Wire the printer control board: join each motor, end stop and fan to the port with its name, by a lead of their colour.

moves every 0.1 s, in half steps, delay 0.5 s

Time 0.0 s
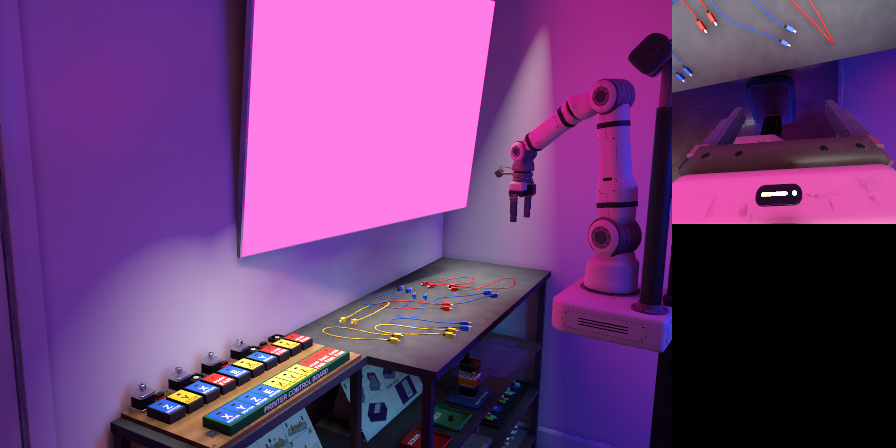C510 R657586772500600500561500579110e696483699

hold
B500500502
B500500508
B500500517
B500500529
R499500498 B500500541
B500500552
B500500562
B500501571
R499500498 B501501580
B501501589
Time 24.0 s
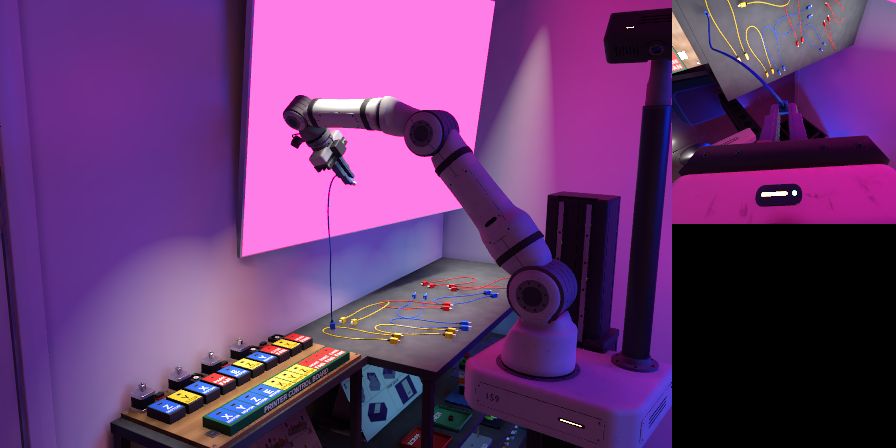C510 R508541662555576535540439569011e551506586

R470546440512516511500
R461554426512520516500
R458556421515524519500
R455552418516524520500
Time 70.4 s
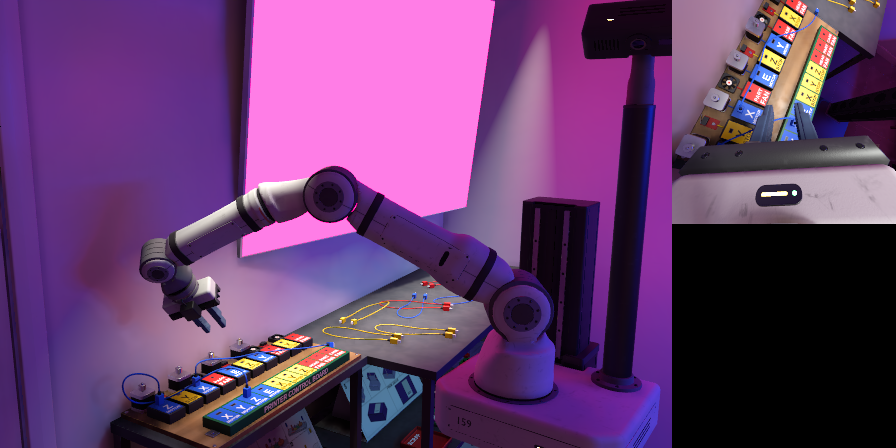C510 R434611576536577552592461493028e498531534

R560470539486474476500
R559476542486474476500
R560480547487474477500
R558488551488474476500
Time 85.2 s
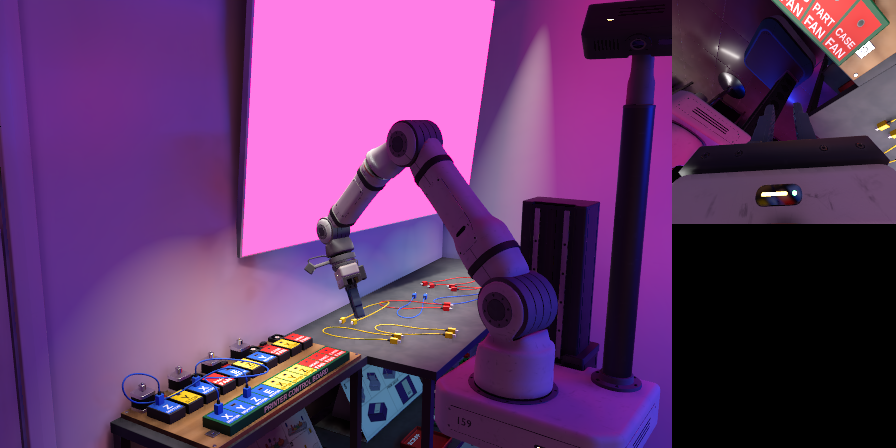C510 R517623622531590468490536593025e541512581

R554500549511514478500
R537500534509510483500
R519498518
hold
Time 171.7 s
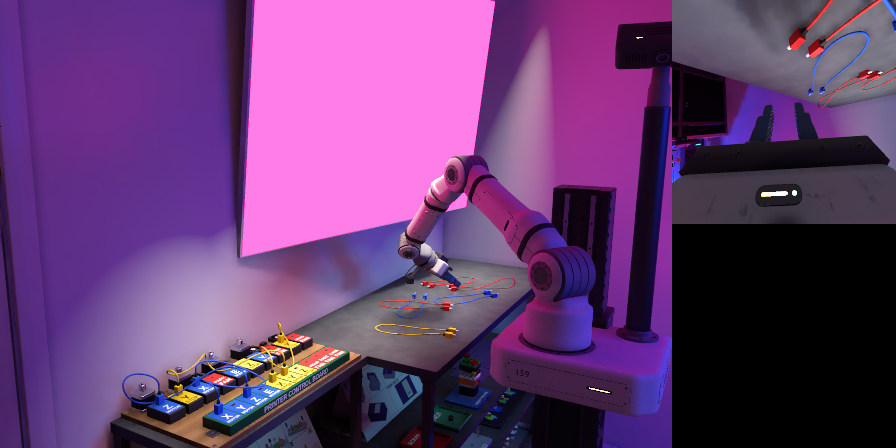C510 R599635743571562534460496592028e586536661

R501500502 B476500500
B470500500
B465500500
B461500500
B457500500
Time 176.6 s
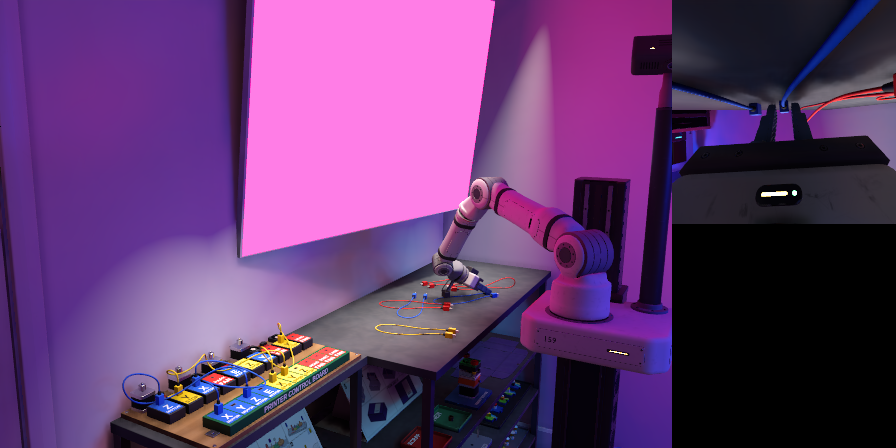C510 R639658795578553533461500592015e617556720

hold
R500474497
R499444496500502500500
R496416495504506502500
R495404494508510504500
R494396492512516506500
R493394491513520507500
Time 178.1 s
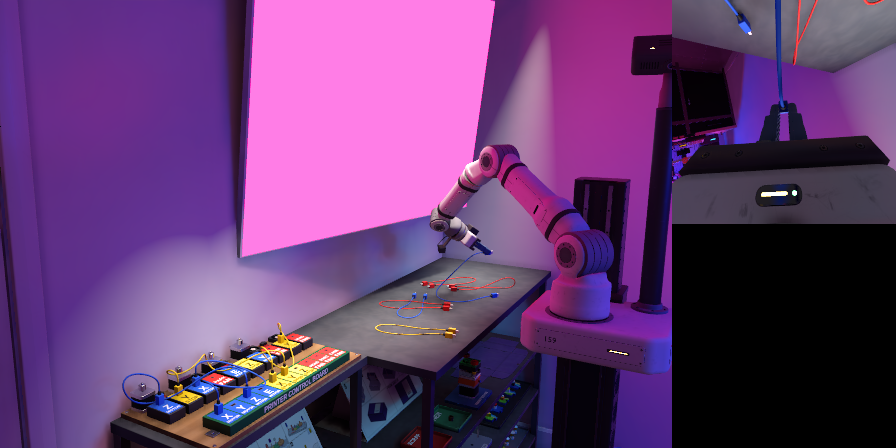C510 R636616792579555526481482597011e620531709

R478402479518522516500
R475402472519522518500
R467408465519522518500
R460412460519522518500
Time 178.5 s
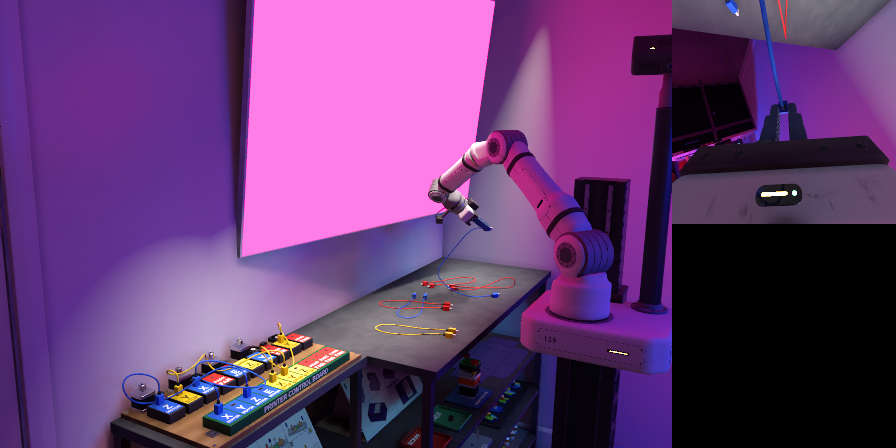C510 R634594790577560521499469595011e623520702

R453420453519522518500
R448426447519524518500
R441434442519522518500
R439440439518522516500
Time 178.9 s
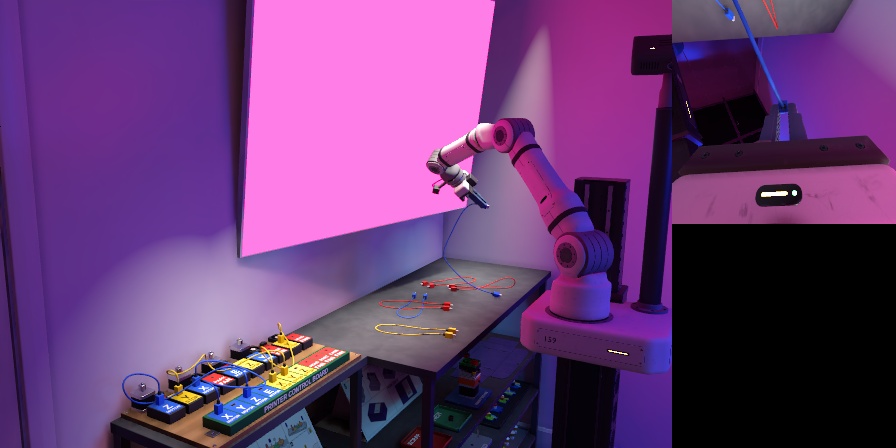C510 R629573785572567518519456588011e625511694

R436446436517522515500
R437454437515520516500
R448466447513516513500
R463476463507510509500
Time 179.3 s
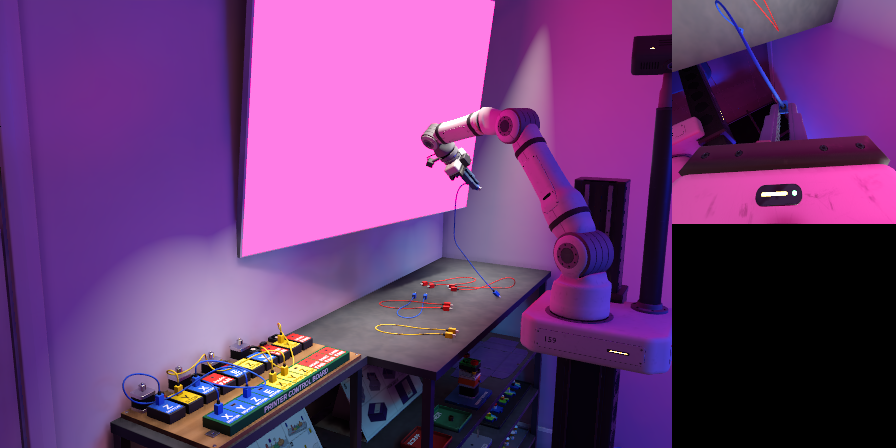C510 R616554773565574517541447574011e625503683

R481488482504506505500
hold
hold
hold
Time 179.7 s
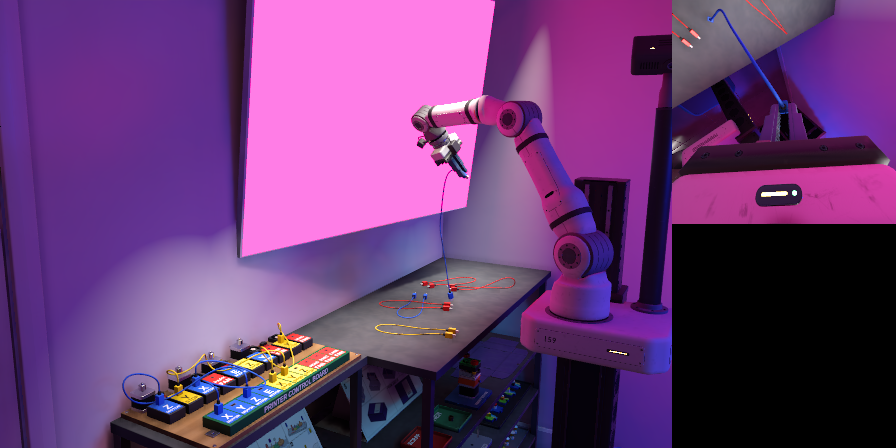C510 R604545761560578517556444561011e624499676

hold
hold
hold
hold
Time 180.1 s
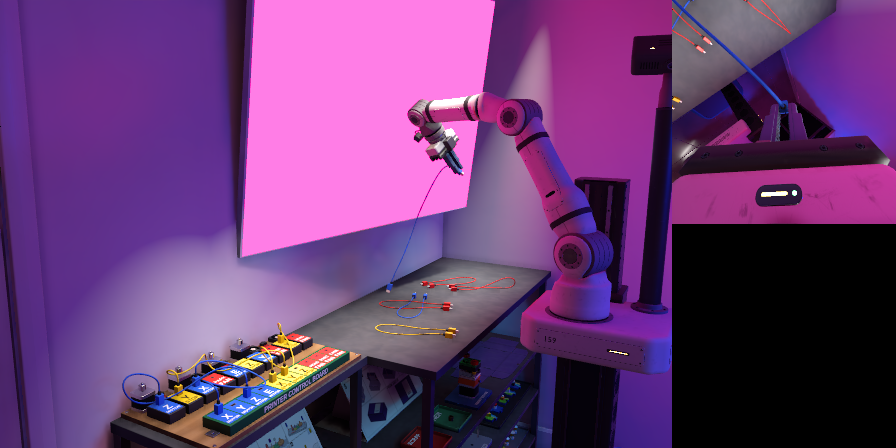C510 R601543758558580517560444558011e623498673

B501500500
B507500500
B515500501
B523500501
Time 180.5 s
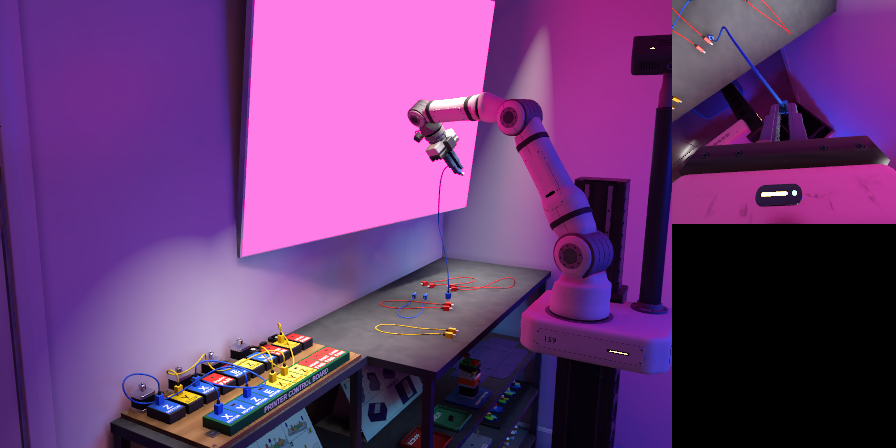C510 R601543758558580517560444558011e623498674

B531500502
B538500503
B543500504
B549501505
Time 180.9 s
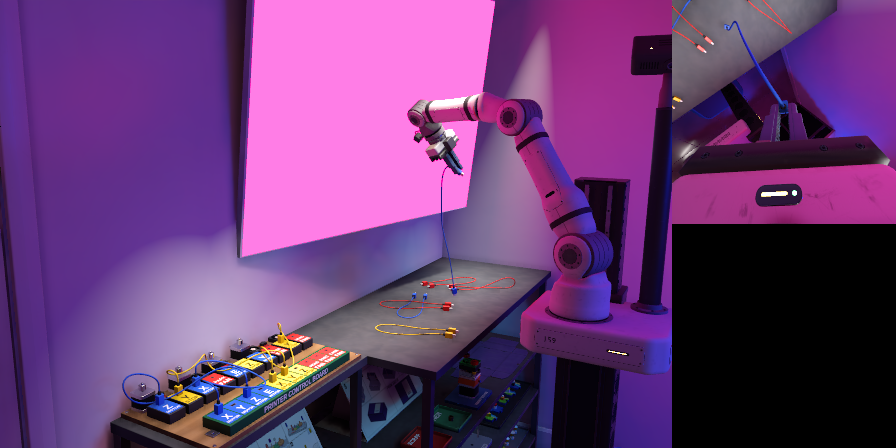C510 R600543757558580517560444558011e623498673

B554501507
B557501506
B558500506
B559500506
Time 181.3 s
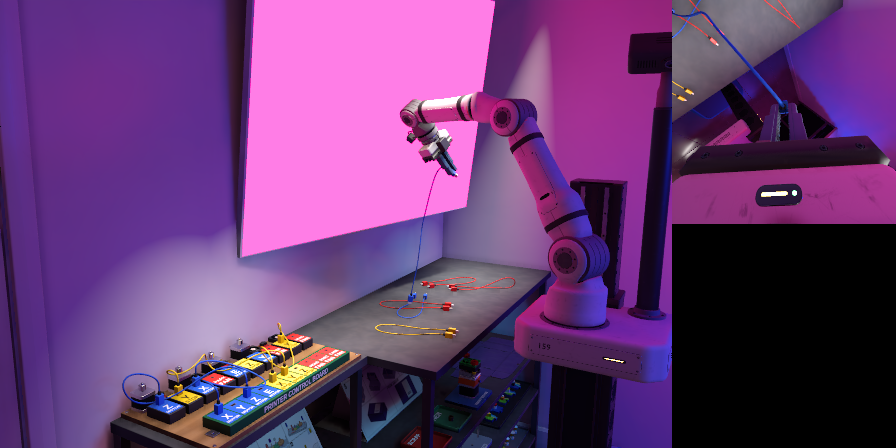C510 R591543742558580517560444558011e613498658

B559500507
B558500507
B556500507
B552500507
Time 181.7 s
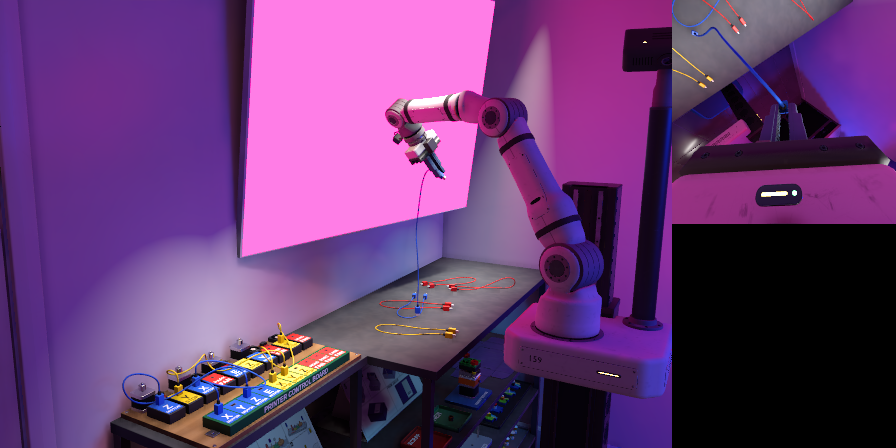C510 R579543724558580518559444558011e604498642

B547500507
B541501507
B534501507
B527501506
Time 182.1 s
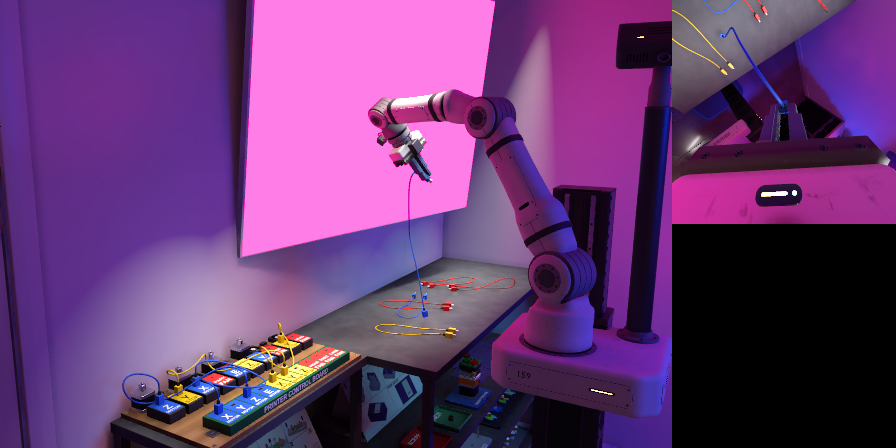C510 R563543699558580518559444559011e587498615

B520501504
B511501503
hold
hold
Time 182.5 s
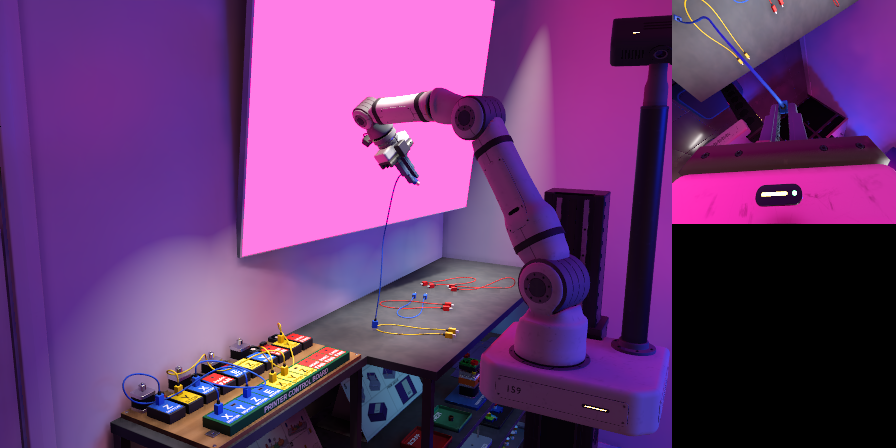C510 R554543685558580519558444559011e579498603

hold
hold
hold
hold
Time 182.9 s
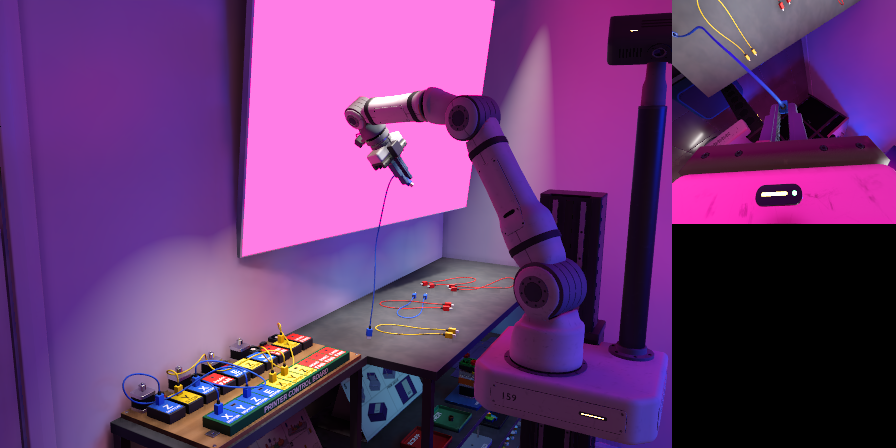C510 R549543678558580519558444559011e574498595

B500500500
hold
hold
hold
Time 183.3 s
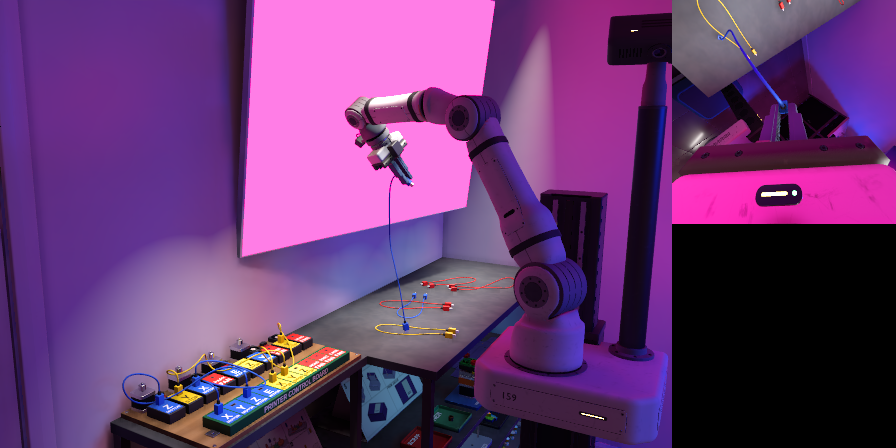C510 R550543678557580519558444559011e574498595

hold
hold
hold
hold
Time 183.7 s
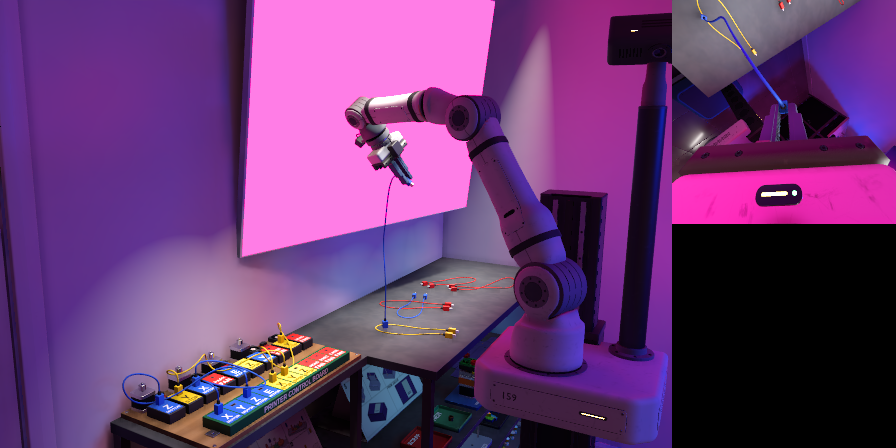C510 R550543678557580519558444559011e574498595

hold
hold
hold
R481516489502502506500
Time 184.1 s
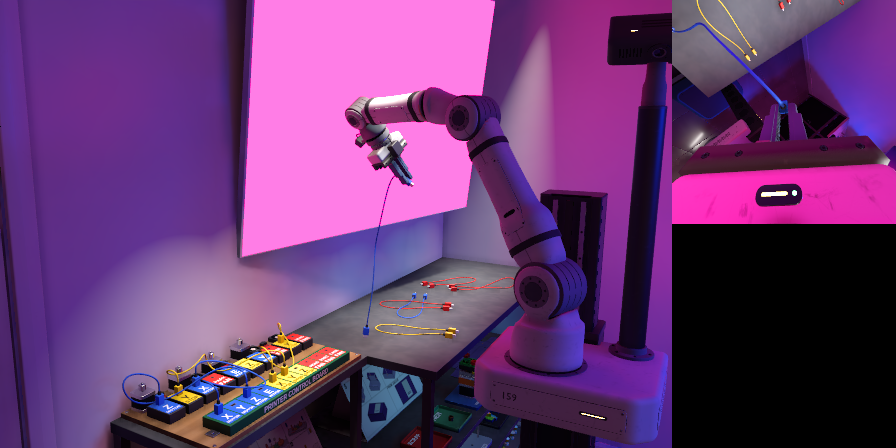C510 R550543678557580519558444559011e574498595

R461534477504504512500
R440548466507506518500
R426558459510510522500
R418560455513512523500
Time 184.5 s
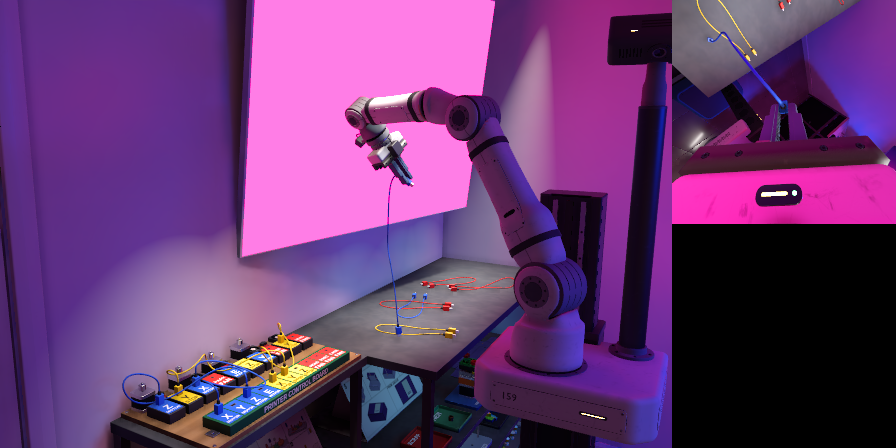C510 R550543678557580519558444559011e574498595

R415556455516512523500
R413550455519514523500
R417544457519514523500
R426534462518512519500
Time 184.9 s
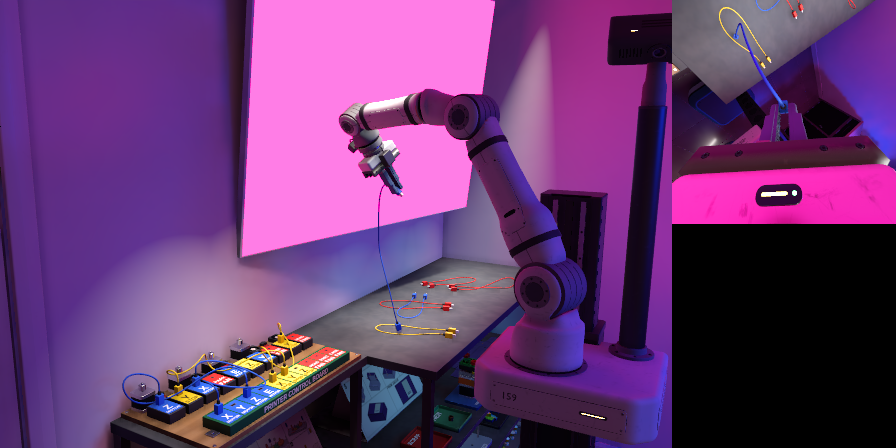C510 R540551673550584520565448555011e573498593

R437526469515510516500
R438524470514510514500
R434528468515512516500
R425536460517516518500
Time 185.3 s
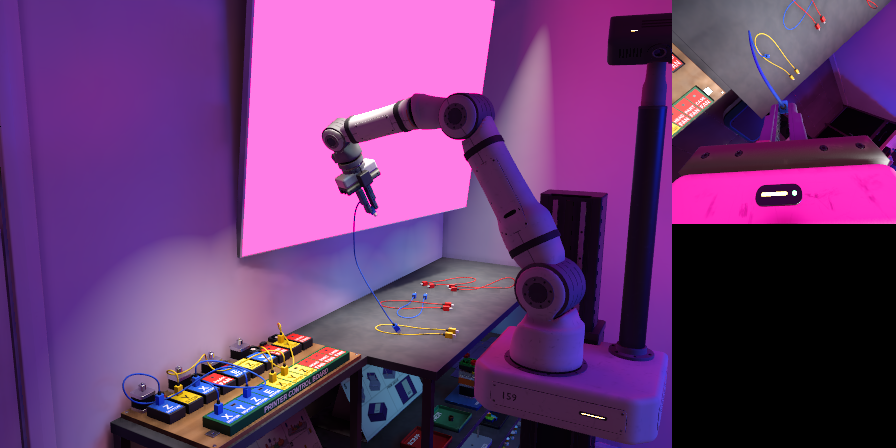C510 R522562664538588527578453541011e570497588

R420542454515520519500
R419548450512524518500
R424550450510526515500
R436550452506526511500
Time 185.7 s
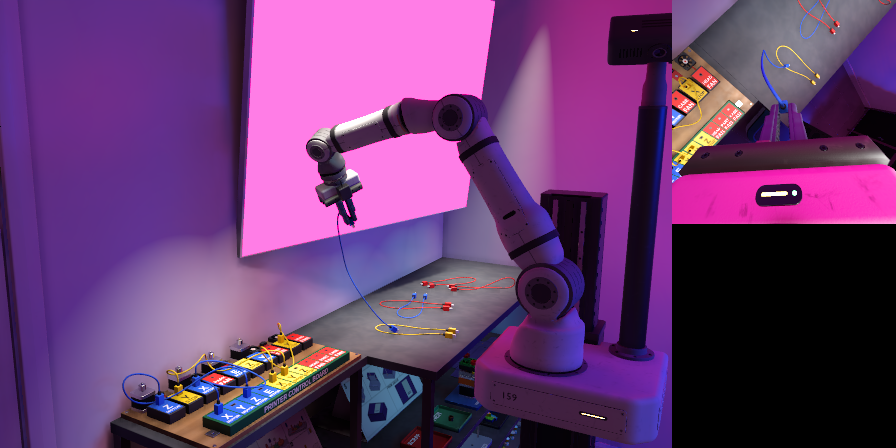C510 R507569657530589535586459529011e565498584

R445546457505526509500
R454544462503524507500
R460544466504522505500
R453552463505526503500
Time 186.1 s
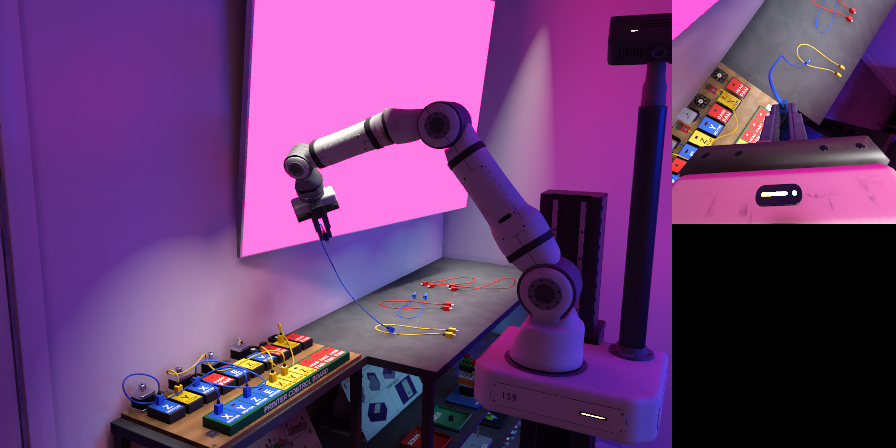C510 R490578647525588540594468510011e557502581

R442566459508530507500
R434576463511530507500
R435578470513528510500
R437580479514524512500
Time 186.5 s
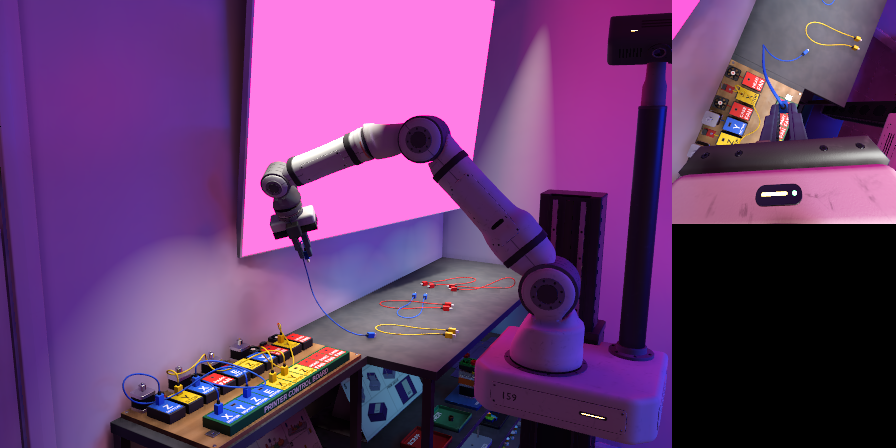C510 R479588638527588539596474491011e546509580

R438582486516522513500
R438586490515520516500
R444590494514516514500
R458594495510512513500
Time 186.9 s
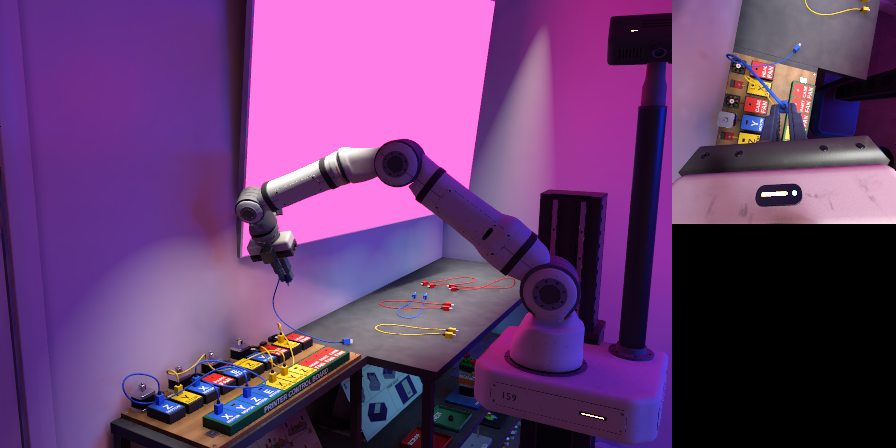C510 R466603630532587538593479469011e533522579

R472596497507508509500
R486580498
R497558500
R501530502
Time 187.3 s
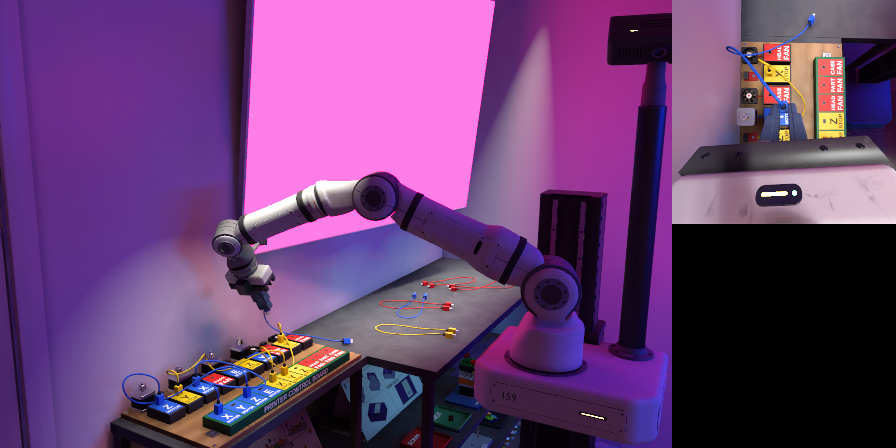C510 R453621627530585543588493452011e521539578

hold
hold
hold
hold
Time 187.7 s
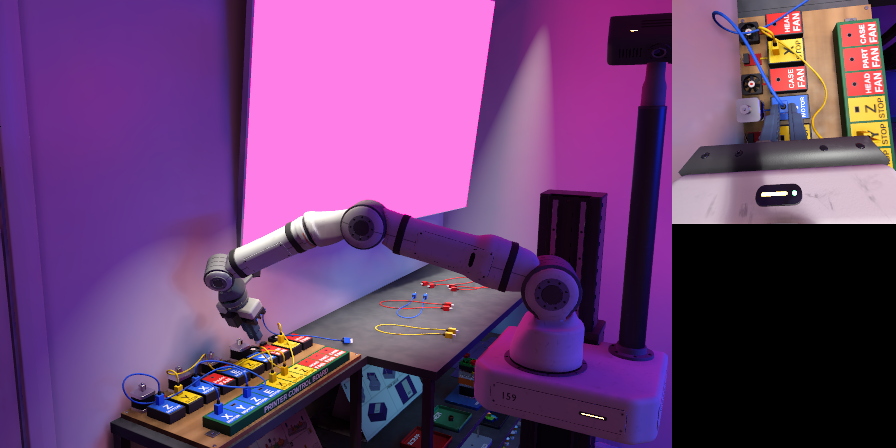C510 R447640626528585545585499448011e515555577

hold
hold
hold
hold
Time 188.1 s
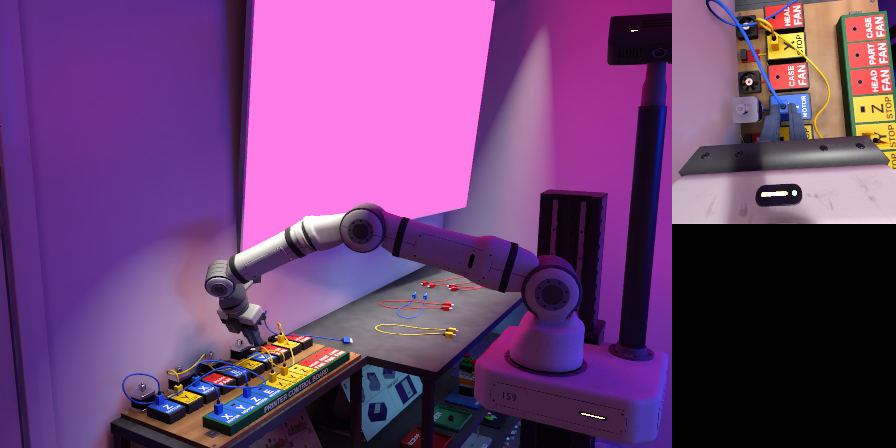C510 R448642626528585545585500448011e514557578

hold
hold
hold
hold
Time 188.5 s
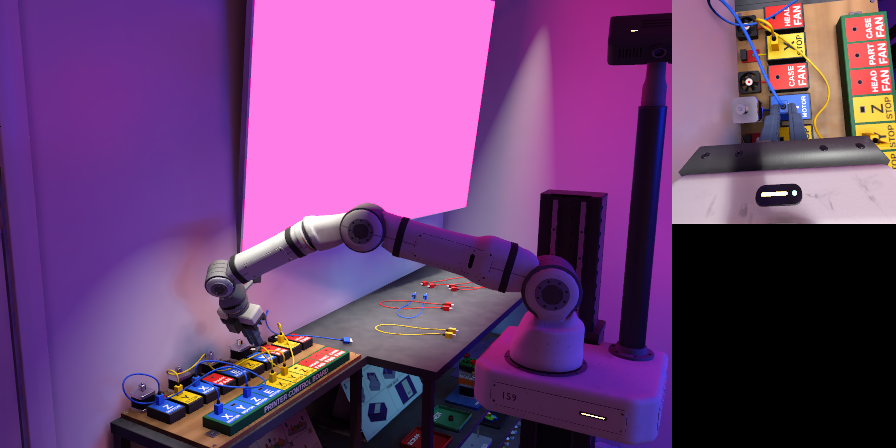C510 R448642627528585545585500448011e515557578

hold
hold
R495508507
R490514513503502500500
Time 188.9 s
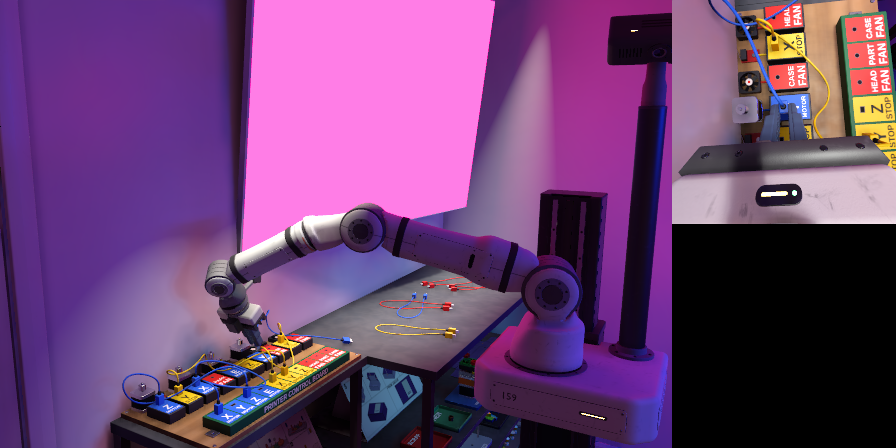C510 R448642627528585545585499448011e515557578

R492518512
R495516504
R500512500500498500500
R500510500
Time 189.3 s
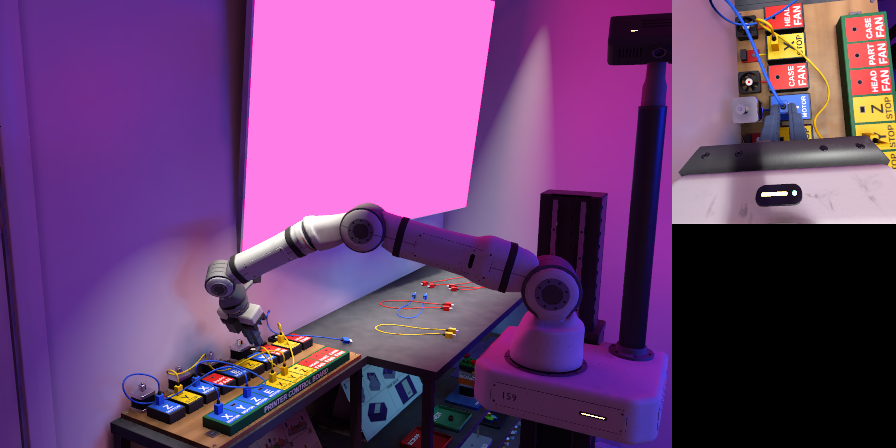C510 R448642627528585545585500448011e515557578

R500512500
R500512500
R500516500
R500522500
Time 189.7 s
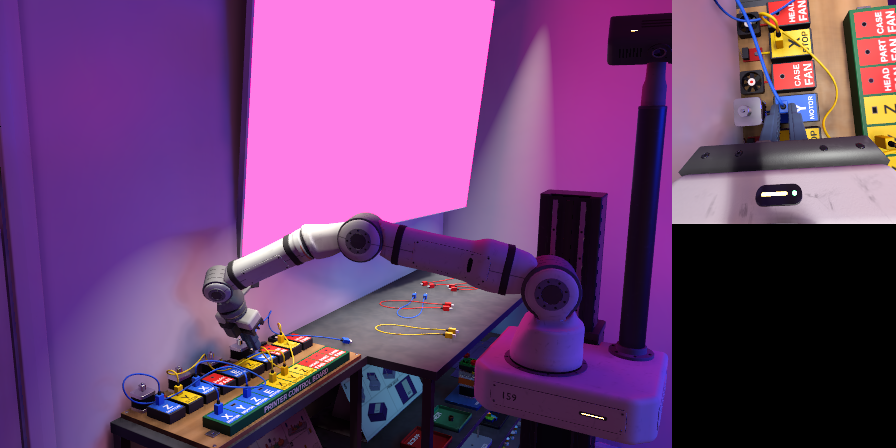C510 R446646628528584546585500447011e513562578

R500528500
R501534502
R501532502
R501528502
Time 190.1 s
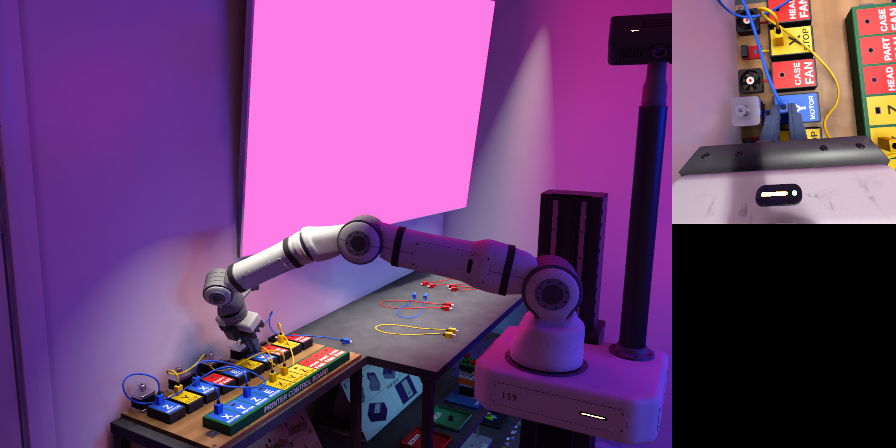C510 R446647628528584547585500448011e513564578

R501528502
hold
hold
R501514502
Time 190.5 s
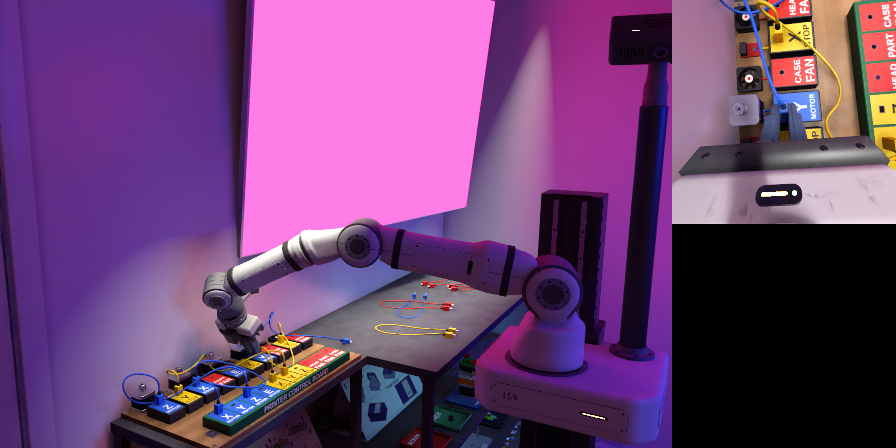C510 R446649628528584547585500448011e513566578

R500500500
R500498500
hold
hold
R500498500500500500514
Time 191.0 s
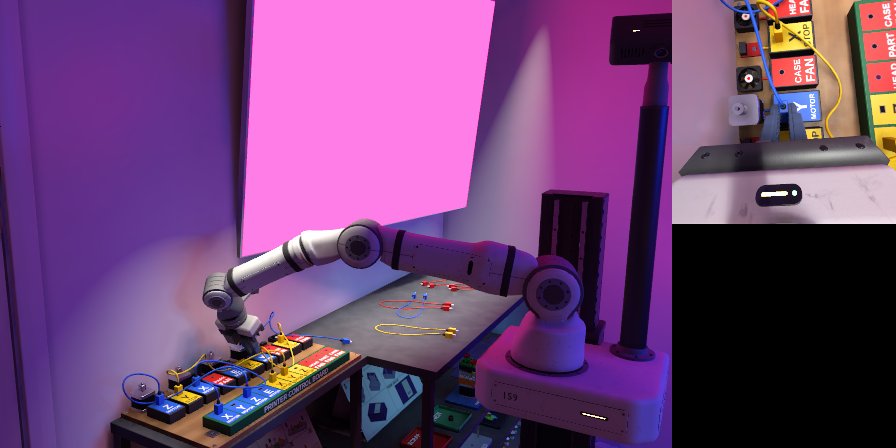C510 R446649628528584547585500448011e513566578

hold
hold
hold
hold
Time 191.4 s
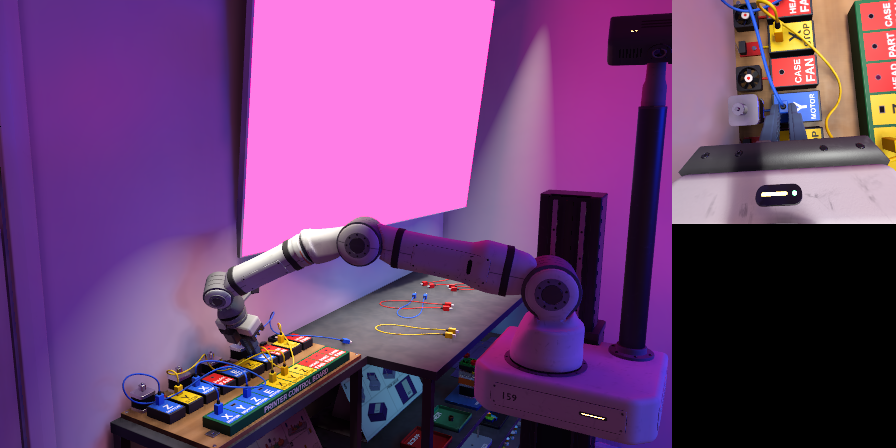C510 R446649628528584546585500448011e513564578

hold
R498476488505494496500
R497450474508488491500
R500426462509482485500
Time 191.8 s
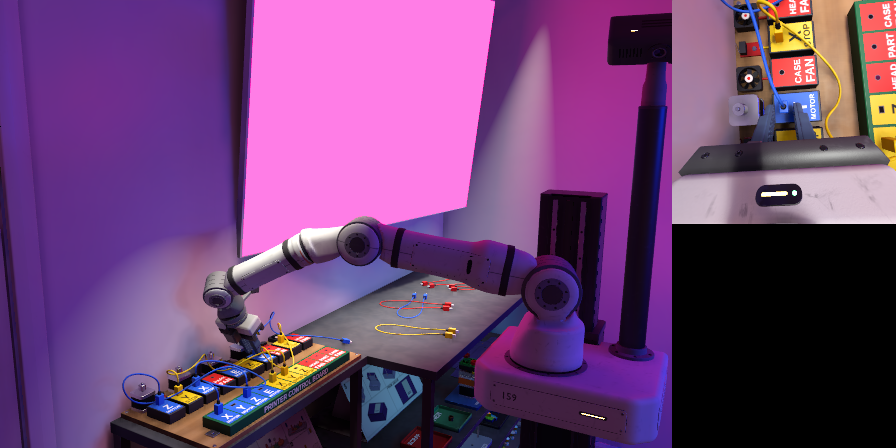C510 R446649628528584546585500448025e513564578

R509418460506478482506
R530422473495476484500
R554434488482476487500
R567444503476478489500
R569450506473476488500
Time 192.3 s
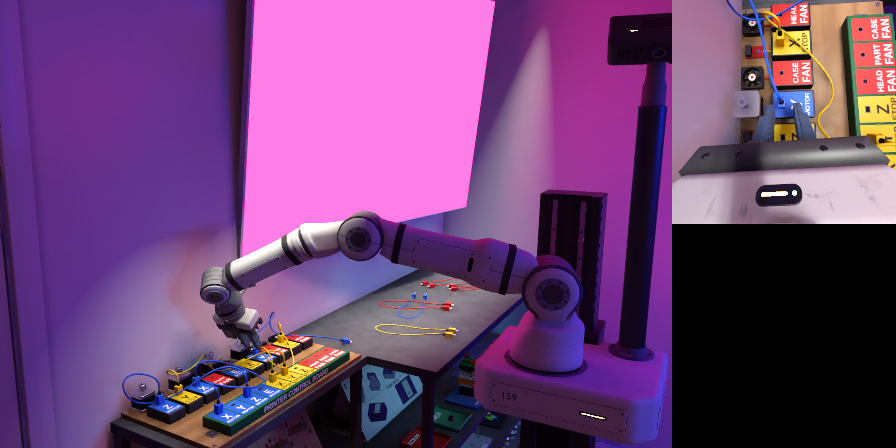C510 R446642625529581551588498453025e513561576

R569454509473474488500
R567456513476474489500
R563462518479474486500
R561468518480472485500
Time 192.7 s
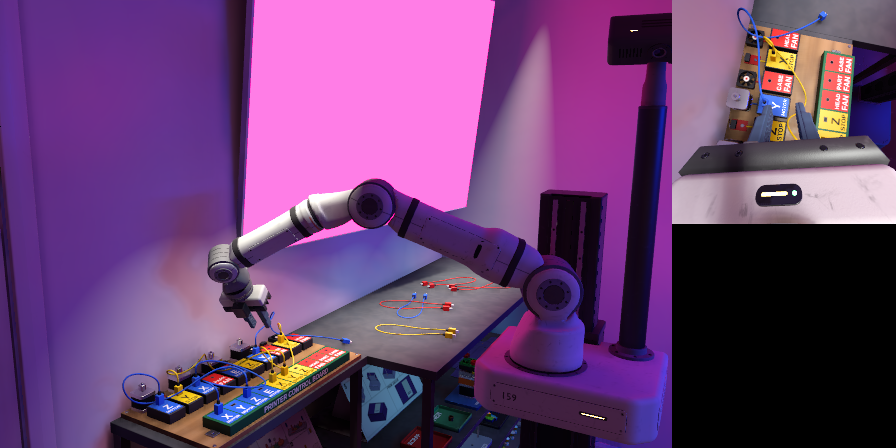C510 R454626620528581551594485470031e518543572

R556474522482470487500
R554476523483470485500
R551480526486470483500
R544486526486470483500
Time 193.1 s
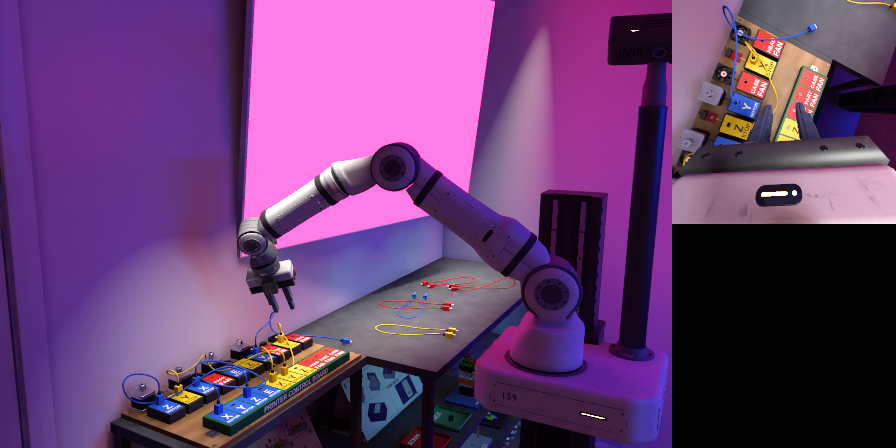C510 R468616622527588540596474493031e531523575

R541490526486470483500
R541490529488470482500
R537494527489472480500
R531496526489474480500
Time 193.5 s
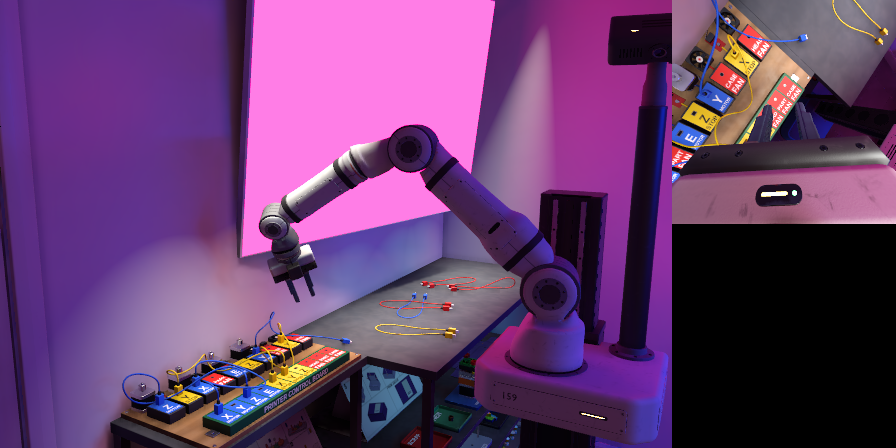C510 R481611627528590534592464518031e540514578

R528498526488476482500
R528500526488476482500
R530502528488474482500
R528502529487472480500
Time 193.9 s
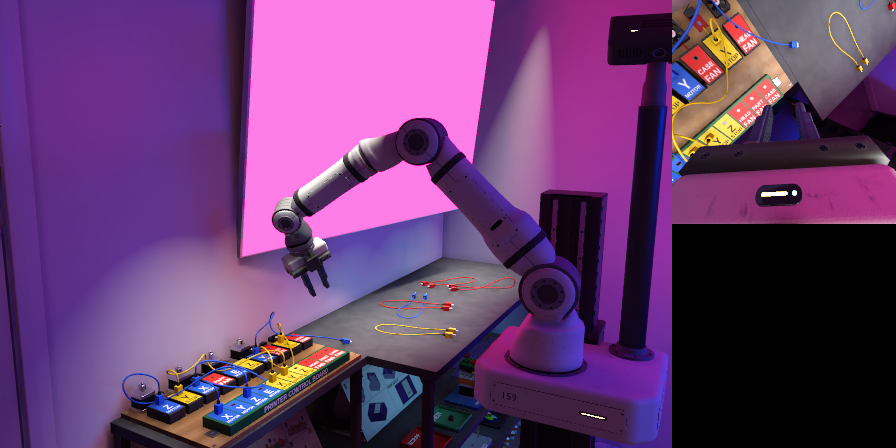C510 R490609633532589533579456542031e545510580

R525504528487472480500
R524508530487472480500
R522512528484472480500
R521512529484472480500
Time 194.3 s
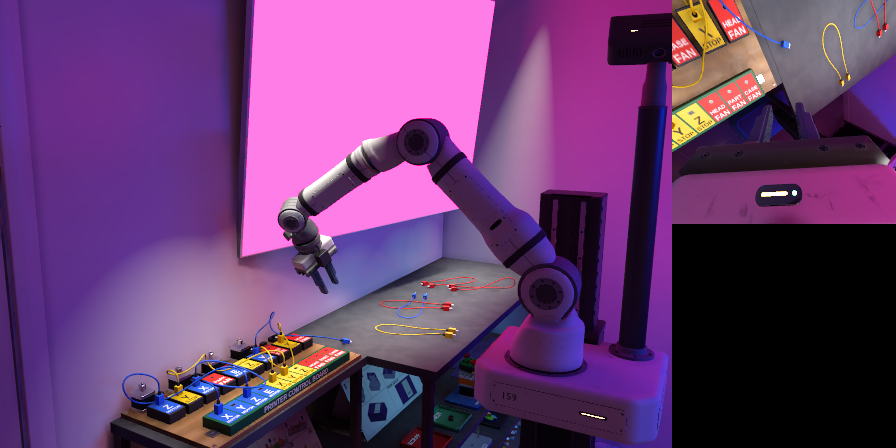C510 R496608638538587531563451560031e546511583

R518516529485472481500
R515518529483472482500
R512520528482472481500
R511526530482474481500
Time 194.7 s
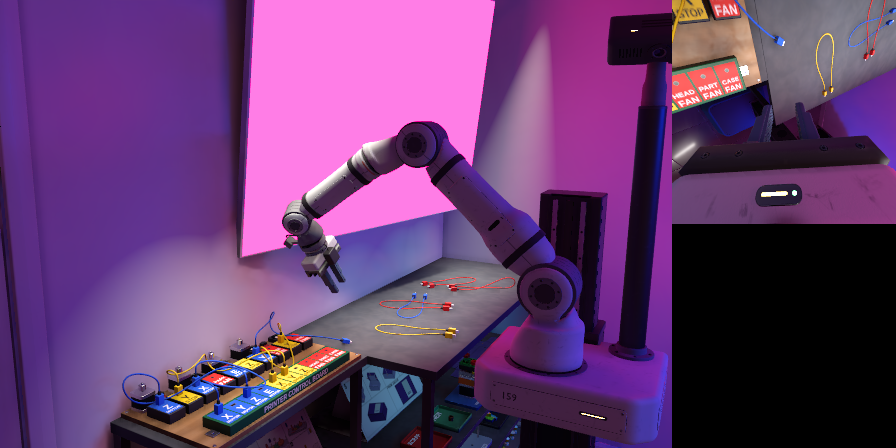C510 R502610645545584531541450576031e546512587

R505530529483474482500
R500534528483472482500
R495538529483470482500
R492544529483472482500
